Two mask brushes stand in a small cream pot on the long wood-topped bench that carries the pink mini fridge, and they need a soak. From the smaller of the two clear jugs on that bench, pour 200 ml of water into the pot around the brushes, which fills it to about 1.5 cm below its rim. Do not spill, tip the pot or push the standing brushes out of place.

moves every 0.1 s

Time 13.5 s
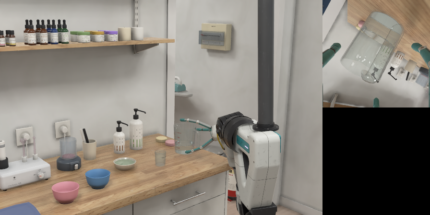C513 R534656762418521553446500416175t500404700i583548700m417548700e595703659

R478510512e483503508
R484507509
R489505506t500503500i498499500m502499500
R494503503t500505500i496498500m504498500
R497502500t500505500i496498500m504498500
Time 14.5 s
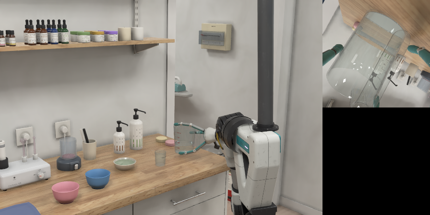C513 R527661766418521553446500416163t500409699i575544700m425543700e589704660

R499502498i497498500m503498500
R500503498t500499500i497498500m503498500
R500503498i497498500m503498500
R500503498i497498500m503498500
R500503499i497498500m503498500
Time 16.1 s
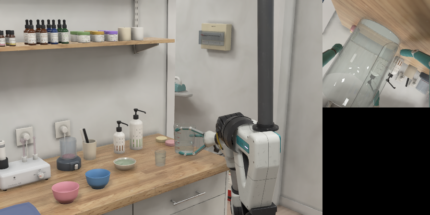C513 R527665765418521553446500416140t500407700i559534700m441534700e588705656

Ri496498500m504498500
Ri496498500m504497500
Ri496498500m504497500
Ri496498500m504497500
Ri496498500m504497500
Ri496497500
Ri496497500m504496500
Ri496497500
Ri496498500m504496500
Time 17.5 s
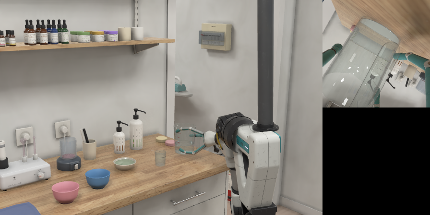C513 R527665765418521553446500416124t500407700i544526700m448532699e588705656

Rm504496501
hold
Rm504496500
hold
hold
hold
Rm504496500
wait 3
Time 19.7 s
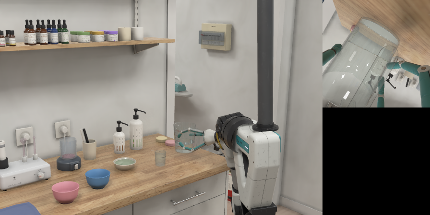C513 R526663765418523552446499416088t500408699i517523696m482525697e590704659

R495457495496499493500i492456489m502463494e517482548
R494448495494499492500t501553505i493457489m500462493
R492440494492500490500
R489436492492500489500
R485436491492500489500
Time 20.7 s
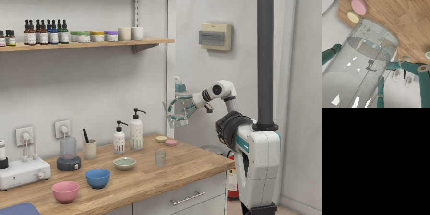C513 R513626757427553544446495416088t500408699i517523696m481524697e603667712

R447490468496499495500t501553505e491461531
R444496466497499496500t501553505i492458489e478468528
R442499465497499496500t501552505e471469528
R442501464497499496500t501552505
R442501463497499496500t501552505
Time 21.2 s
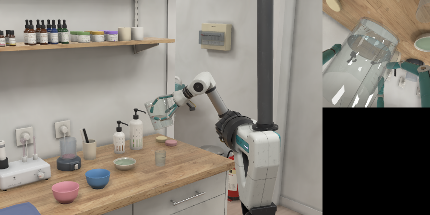C513 R493625745430559540447494416088t500407699i517523696m481524697e594652724

R441501463497499496500t501552506
R442501463497499496500t501552506
R442501464497499497500t501552506e458460519
R442501464497499497500t502552506e457458516
R443502464497499496500t502552506e454458513
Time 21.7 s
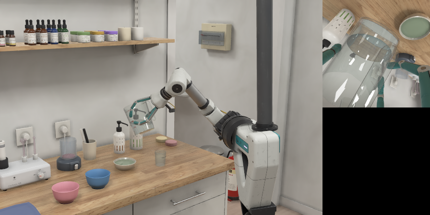C513 R466628728434566536447493416088t500407698i517523696m481524697e576636733

R443502465497499496500t502552506
R445505469497499495500t502552506i491458489
R447508474496499495500t502552506m501462494
R452514481494499494500t502552506
R458519489493499492500t502552506
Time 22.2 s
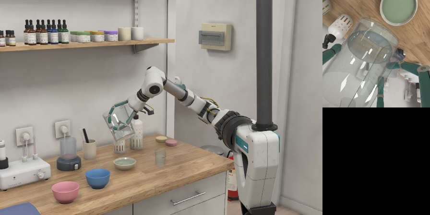C513 R443632716438572531447492415088t500407698i516523696m481524697e556618735

R466523496493499491500t502552506
R473525502493500491500t502552506
R479523505493500493500t502552506
R484520506494500494500t502552506
R489515506496500495500t502552506
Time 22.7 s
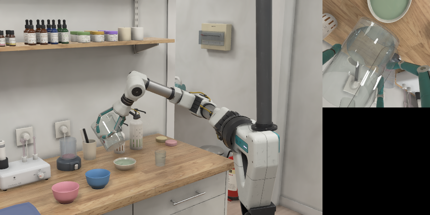C513 R432643716448582523446489416088t500407698i516523696m480524697e547611734

R494510504497500496500t502552506
R497504501t502552506
Rt502552506
Rt502552506m502463493
R502497499t502552506
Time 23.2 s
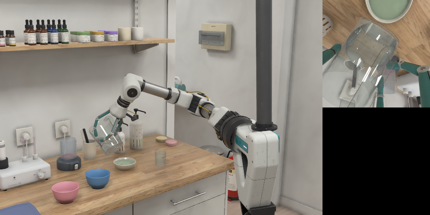C513 R429647717450584520446488417088t500407698i516523696m480524697e546610733

Rt502551506
Rt502551506
Rt502551506
Rt502551506
R503496498t502551506
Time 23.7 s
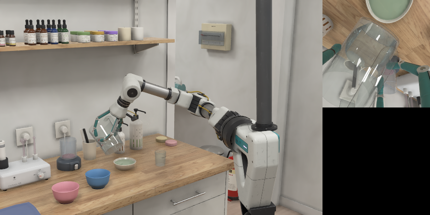C513 R429647717450584520446488417088t500407698i516523696m480524697e546610733

R504496498t502551506
Rt502551506
R503496498t502551506
Rt502551506
Rt502551506
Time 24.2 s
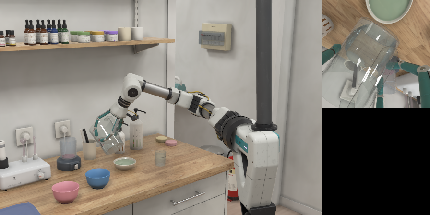C513 R430647717450584520446488417088t500407698i516522696m480523697e546610733

Rt502551506
Rt502551506m502464493
Rt502551506
Rt502551506
Rt502551506
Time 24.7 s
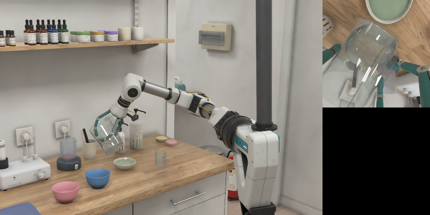C513 R430647717450584520446488417088t500407698i516522696m480523697e546610733

Rt502551506
Rt502551506
R501497499500500499500t502551506
R501497500499499498500t502551506
R499498501498499498500t502551506
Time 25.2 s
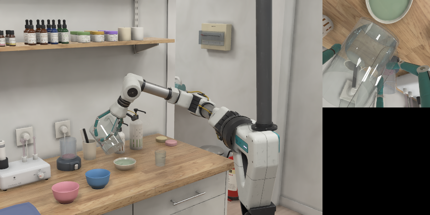C513 R430647717451585520446488417088t500407698i515522696m480523697e546610733

R498499503496499498500t502551506
R497500505496498497500t502551506
R496501506495498497500t502551506
R495501506495498497500t502551506
R495500505495498497500t502551506
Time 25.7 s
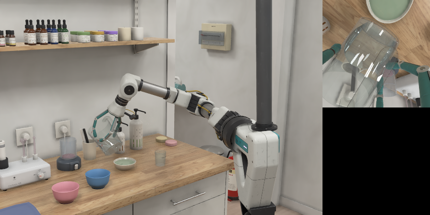C513 R428649719454588513448485416088t500406698i515522696m479523697e544609733

R496499504496498497500t502551506
R498498503t502551507i493459490
R499497501498499498500t502551507
R500495500498499497500t502551507
R500493500498500497500t502551506
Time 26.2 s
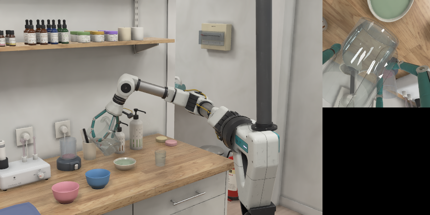C513 R426649720457590508449482416088t500406698i515522697m479522697e542607732

R500492500497500496500t502551506
R501491500497500496500t502551507
R501491500498500496500t502551507
R501492500498500497500t502551507
R500493500498500497500t502551507
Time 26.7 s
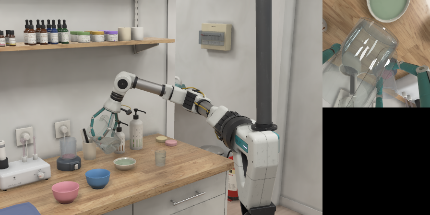C513 R426647720461592504448482417088t500406698i514521696m478522697e539604731

Rt502551507i495459490
R501495499t502551507
R502495499500500499500t502551507
R502495499t502551507
R501495499500500499500t502551507
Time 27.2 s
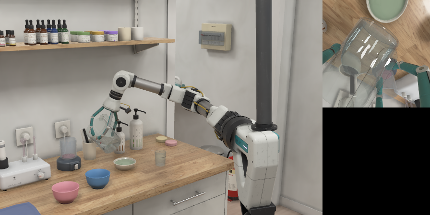C513 R426647721463593502448481417088t500406698i514521696m478522697e538603731

Rt502551507
R502496499500500499500t502551507
R502496499500500499500t502551507
Rt502551507
R501496499500500499500t502551506
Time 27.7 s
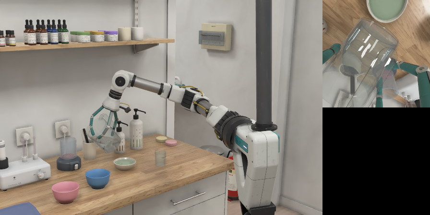C513 R426646721464593501447481417088t500406698i514521696m478522697e538603730

Rt502551506
R502496499500500499500t502551506
R502495499500500499500t502551506
Rt502551507
R502495499500500499500t502551507i496460490
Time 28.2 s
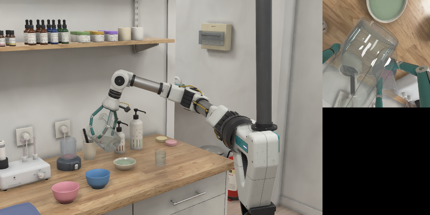C513 R425646721465594501447481417087t500405698i514521696m478521698e537602730

Rt502551507
R502496499500500499500t502551506
R501496499t502551507
R501496499499500499500t502551507
Rt502551507
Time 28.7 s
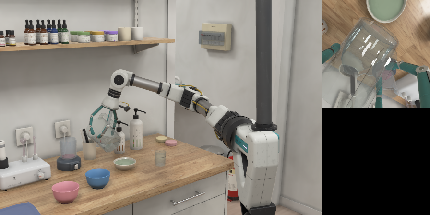C513 R425646721466594500447481417088t500405698i514521696m478521697e536601730

Rt502551507
R502496499500500499500t502551507
Rt502551507
R501495498500500499500t502551507
Rt502551507
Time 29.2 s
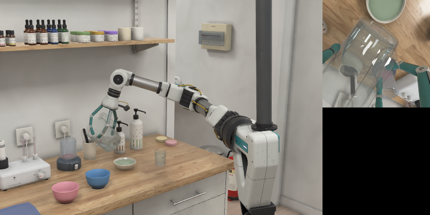C513 R425645721467594499447481418088t500405698i514521696m478521698e536601729

R501496499500500499500t502551507
R501496499500500499500t502551507
Rt502551507i497460491
R502495499499500499500t502551507
R502495499t502551507
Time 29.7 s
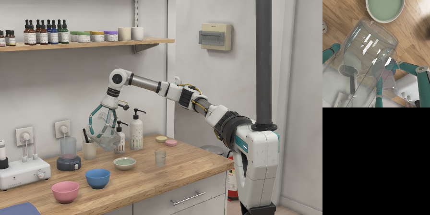C513 R425645721468595498447480418088t500405698i514521697m478521697e535600729

Rt501551507
R501496499500500499500t501551507
R501496499t501551507
R501496499500500498500t501551507
Rt501551507
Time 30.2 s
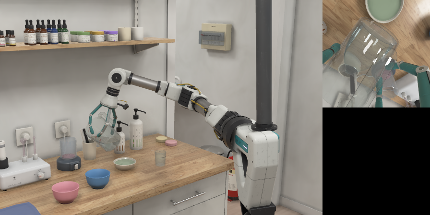C513 R425645721469595497446480418088t500405698i514521697m478521697e534600729

R502496500499500499500t501551507
R502496499499500499500t501551507
R501495500
R501495499500500499500
R501495499500500499500
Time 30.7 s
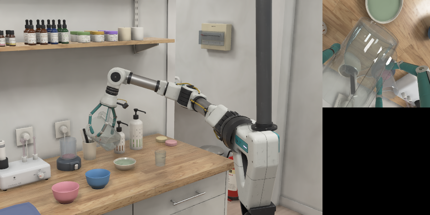C513 R425644721470595496446480418088t500405698i514521697m478521697e533599728

hold
R501496499499500499500
R501496499
R501496499499500498500
hold
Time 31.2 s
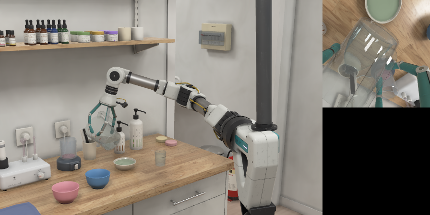C513 R425643721472596495446479419088t500405698i514521697m478521697e532598728

R502496500
R501496499500500499500
hold
R501496499499500499500
hold
